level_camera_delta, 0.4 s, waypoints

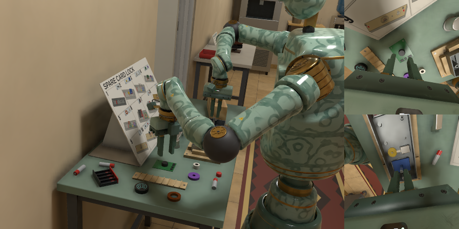R 217 530 1353, 0 100 0, -97 0 25, 13. L 24 556 1051, 0 100 0, 86 0 51, 32. Base. Camera 613, 3 37 93, 100 -8 0

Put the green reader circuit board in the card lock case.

R512354547500501500500 L500507501 B500500500
